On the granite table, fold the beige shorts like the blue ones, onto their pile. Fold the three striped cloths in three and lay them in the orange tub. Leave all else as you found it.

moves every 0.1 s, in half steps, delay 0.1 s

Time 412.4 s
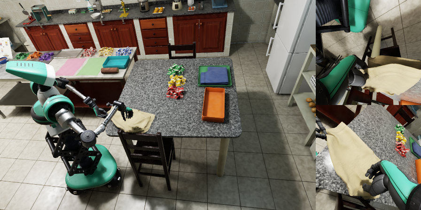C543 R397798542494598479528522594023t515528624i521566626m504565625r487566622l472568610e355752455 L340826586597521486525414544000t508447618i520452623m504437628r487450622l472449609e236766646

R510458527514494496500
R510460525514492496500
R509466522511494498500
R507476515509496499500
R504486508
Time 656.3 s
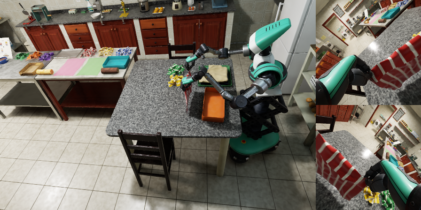C543 R538757634486599500401486505000t514546621i522556625m503555625r487549621l473552609e623757682 L524757566487599504594513467000t519451621i519440626m504448623r487449622l473447609e611759517

hold
hold
hold
hold
hold
L501498503
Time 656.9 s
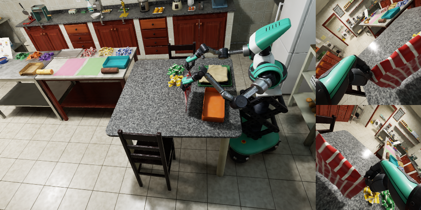C543 R538757634486599500401486505000t514546621i522556625m503555625r487549621l473552609e623757682 L524757566487599504594513467000t519451621i519440626m504448623r487449622l473447609e611759517

R501500504 L501498504 B500501500
R502500507 L502498507 B500503500
R503500510 L503500510 B500505500
R502498511 L503500510 B500506500
R504498514 L504500514 B500508500
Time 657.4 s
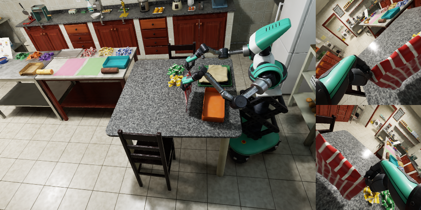C543 R538757635486599500401486505000t514546621i522556625m503555625r487549621l473552609e623757681 L524757567487599504594513467000t519451621i519440626m504448623r487449622l473447609e610759516

R504498518 L504498518 B500509500
R505500521 L505498523 B500511500
R505500523 L505498523 B500512500
R504500525 L506498525e493492508 B500513500
R505498527 L506500525 B500514500
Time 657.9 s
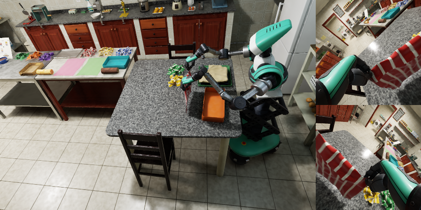C543 R538757635486599500401486505000t514546621i522556625m503555625r487549621l473552609e623758680 L524757567487599504593513467000t519451621i519440626m504448623r487449622l473447609e608759514

R506498530 L506500530 B499515500
R506500532 L506500532 B499516500
R508500532 L506498532 B500516500
R508498532 L508498532 B500517500
R504500536 L506500536 B500518500
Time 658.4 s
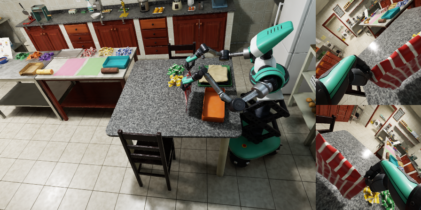C543 R538757635486599500401486505000t514546621i522556625m503555625r487549621l473552609e624760677 L524757567487599504594513467000t519451621i519440626m504448623r487449622l473447609e605759509

R507500534 L506500536 B500518500
R509498535 L508498532 B500517500
R507498534 L507498534 B499517500
R506498536 L507498534 B499517500
R508498532 L508498532 B500517500
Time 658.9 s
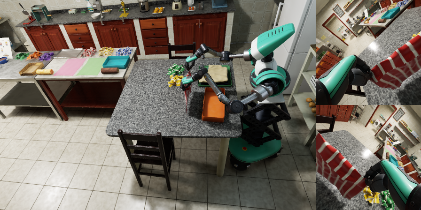C543 R538757635486599501401486505000t514546621i522556625m503555625r487549621l473552609e625761674 L524757567487599504594513467000t519451621i519440626m504448623r487449622l473447609e601759505

R506500530 L506500530 B500516500
R504500529 L504500531 B500515500
R504500529 L504500529 B500514500
R505498527 L508498526500500500500 B500513500
R505500523 L506498524 B500512500
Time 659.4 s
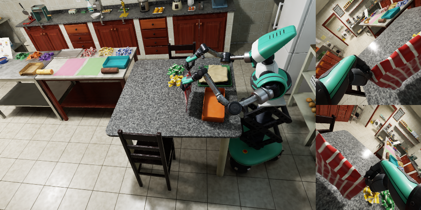C543 R538757635486599501401486505000t514546621i522556625m503555625r487549621l473552609e627762670 L524757567487599504594513467000t519451621i519440626m504448623r487449622l473447609e598759502

R505498521 L503498520 B500510500
R504498518 L504498518 B500509501
R503498516 L505500517 B500508500
R504500514 L504500514 B500507500
R503500510 L501500509 B500505500
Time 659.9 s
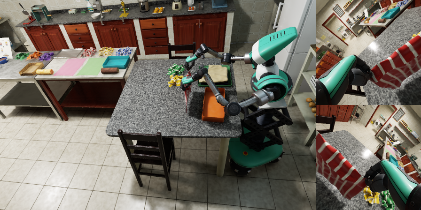C543 R538757635486599501401486505000t514546621i522556625m503555625r487549621l473552609e627763667 L524757567488599504594513467000t519451621i519440626m504448623r487449622l473447609e596758500

hold
L501498503
hold
hold
hold
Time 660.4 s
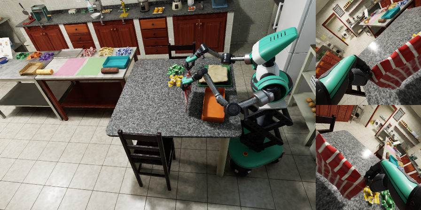C543 R538757635486599501401486505000t514546621i522556625m503555625r487549621l473552609e628763667 L524757567488599504594513467000t519451621i519440626m504448623r487449622l473447609e595758499

hold
hold
hold
hold
R509500499 L510498497
R520504497501500498500 L520496497499500497500
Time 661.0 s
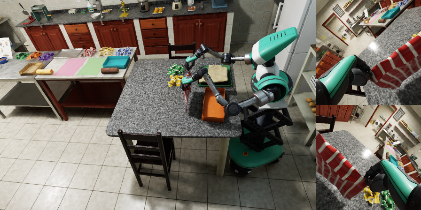C543 R538757635486599501401486505000t514546621i522556625m503555625r487549621l473552609e628763667 L524757567488599504594513467000t519451621i519440626m504448623r487449622l473447609e595758499

R534506495499500496500 L534496493
R541508493499500496500 L541494491499500496500
R545510493499502496500 L546496491498500495500
R546512491500502494500 L545496493498500495500
R543514492500500494500 L545498493498500495500
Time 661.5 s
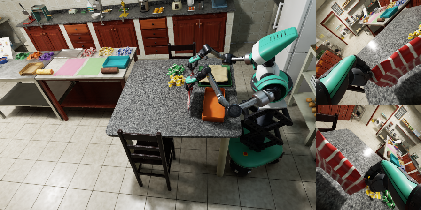C543 R546759633489599501401489505000t514546621i522556625m503555625r487549621l473552609e631766669 L532756565490599503594510467000t519451621i519440626m504448623r487449622l473447609e597759496

R543516492500500494500t506529484 L544500490500500494500
R543516492500500494500 L543502492498500493500
R544514490501500492500 L543506492498500493500
R543514492499500491500t506529483l499499500 L541510491498500495500
R541518491498500493500i497478490 L539518491498500493500
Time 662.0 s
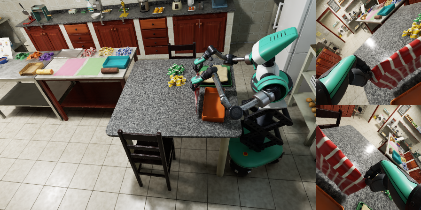C543 R558763631494600501400494506000t514546621i522556625m503556625r487549621l473552609e635770672 L544757563495600502594506467000t519451621i519440626m504448623r487449622l473447609e598761493

R530524494500500494500l500499500 L532526494496502492500
R518532498500500494500 L518534498496502492500
R496534501m502489495 L496536501
R478534503499500497500 L477534505
R464526506501500498500 L464526506
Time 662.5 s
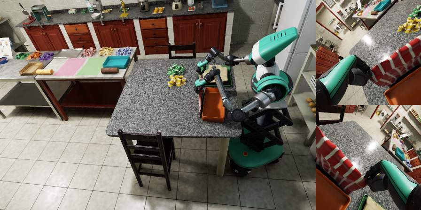C543 R564770630499600500400499506000t514546621i522556626m503555625r487549621l473551609e638773673 L550764562500600500594500466000t519450621i519439626m504448623r487449622l473447609e600765490

R459522509 L459520509
R461520509 L459518509
R464524506 L461524509
R466526505 L465528509
R470528506 L468532506
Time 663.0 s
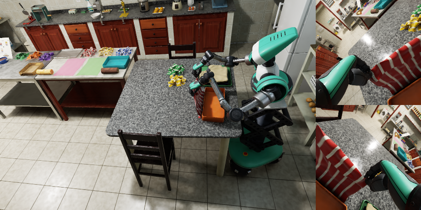C543 R554776632501600500400501506000t514546621i522556626m504555625r487549621l473551609e637774671 L540770564501600500594499466000t519450621i519439626m504448623r487449622l473447609e600766493

R472530507 L468532506
R473532505 L470534506
R473532505 L470534506
R473530505 L468534506e500504506
R473528505499500502500 L468534508501498503500e500502506
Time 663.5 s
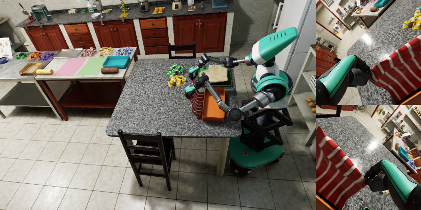C543 R546784633500600500400500506000t514546621i522556626m504555625r487549621l473551609e636776669 L532779566500600500594499466000t519450621i519439626m504448623r487449622l473447609e600768496

R473530505 L468532508
R472530507501500503500 L468532508501500503500
R470530506501500503500 L468532506
R470528506 L468532506501500503500
R473528505499500504500 L468532506
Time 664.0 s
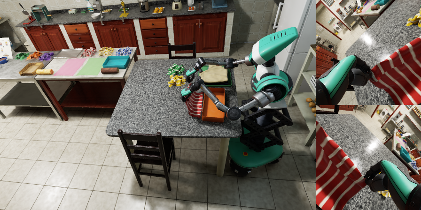C543 R539792635499600500400499506000t514546622i522556626m504555625r487549621l473551609e634777666 L523788567499600500594501467000t519450621i519439626m504448623r487449622l473447609e599769499

R473528505 L468532508501500503500
R473528505501500504500 L468532508501500504500
R473528505 L468532508501500504500
R473528505501500504500 L468534506502500505500
R473528505500500506500 L468532506502500505500
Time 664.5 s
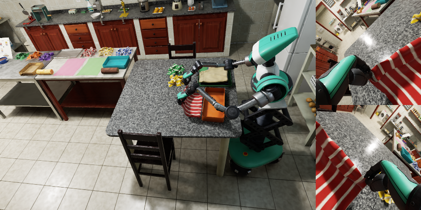C543 R531800636497600500400497505000t514546622i522556626m504555625r487549621l473551609e633778663 L515797569497600501594503467000t519451621i519440626m504448623r487449622l473447609e598770504

R472528507501502509500 L468532506502500507500
R473530505501502509500 L468530508504500508500
R473528505499500508500 L470532506504500508500
R473528505502500507500 L468532506504498508500
R472528507502500507500 L468532506501498509500
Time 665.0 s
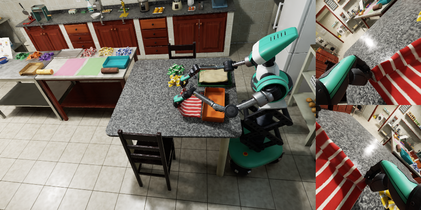C543 R524807638491600500401491506000t514546622i522556626m504555625r487549621l473551609e632779660 L506805571492600503594508466000t519451621i519440626m504448623r487449622l473447609e598772509

R473528505501500509500 L468532506501500509500
R472528507501500509500 L468532508503500510500
R473530505501500509500 L468532508504500508500
R471528504500500511500 L470532506503500510500
R472528507499500515500 L470532506504500512500
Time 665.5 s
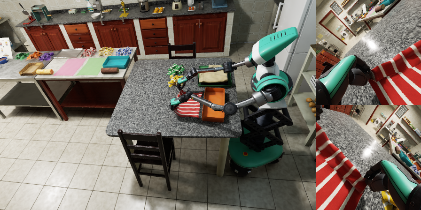C543 R516815639485599501401485505000t514546622i522556626m504555625r487549621l473551609e630780656 L497814573485599505593515467000t519451621i519440626m504448623r487449622l473447609e598772516

R472528507500500517500 L470534506505500517500
R472530507502500518500 L468532506507500517500
R473528505502500518500 L470532506507500517500
R477524505501502515500 L475524504505500515500
R483518505500502513500 L482518504504500512500
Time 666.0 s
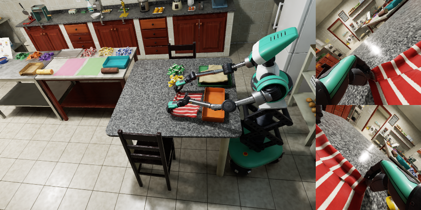C543 R508823641471596502404471505000t514546622i522556626m504555625r487549621l473551609e629781652 L489822574473596510590529468000t519451621i519440626m504448623r487449622l473447609e598772523

R491508501
R498502499
L500500500
hold
hold
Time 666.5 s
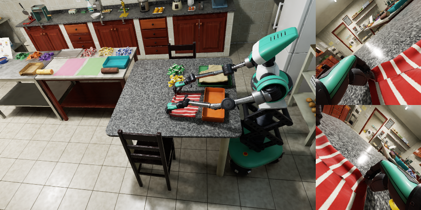C543 R505825642466594502406466506000t514546622i522556626m504555625r487549621l473551609e628781650 L486825575468594512589534469000t519451621i519440626m504448623r487449622l473447609e598772527

hold
hold
L502496501
hold
hold
hold
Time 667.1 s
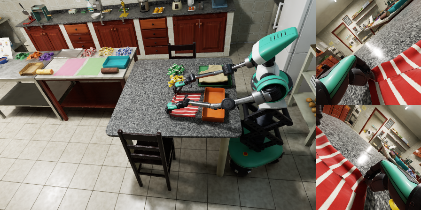C543 R505825642466594502406466506000t514546622i522556626m504555625r487549621l473551609e628781650 L486825575468594512589534469000t519451621i519440626m504448623r487449622l473447609e598772526

Rt506529483 Lt501474484
R497498501t504521489i498483493m501492496r500502500l499502500 L500498500t500482490i501520492m501503498r500498500l500498500
Rt502503499i499495498m500499499r500507500l499506500 L497498501t497500499i501509497m500497501r500494500l500494500
R496498499t501492503i499501500m500502500r500508500l500508500 Lt496512503i501503499m500494502r500493500
Rt502485503i500506500m500506500r501508500l500510500 L497498501t494518503i500499499m500490502r500492500l500493500
R498498499t502488502i500502499m500502499r500503500l500504500 Lt495515503i500502499m500493502r500497500l500496500
R497496501t501489501i500506500m500506500r500507500l500507500 L498496499t498513502i500494500m500492501r500493500l500493500
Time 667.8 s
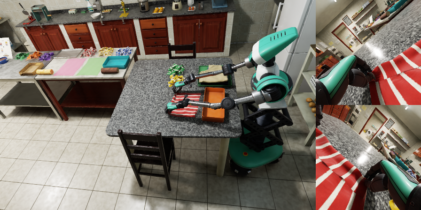C543 R505825642466594502406466506003t515539624i521558626m504558625r487557621l472559609e627781650 L486825575468594512589534469003t516460623i521441625m504442625r487442622l473441609e598771528

R496496501t500498500i500501500m500501500r500503500l500502500 L498498499t500503500i500498500m500498500r500497500l500496500
Rt500495500i500506500m500506500r500508500l500507500 L497498501t501504500i500493500m500495500r500493500l500493500
R498498499t500499500i500502500m500502500r500503500l500503500 L497498501t501500500i500498500m500499500r500498500l500498500
R498498499t500494500i500507500m500507500r500507500l500507500 L497498501t500505500i500494500m500494500r500494500l500494500
R498498499t500495500 L497498501m500496500
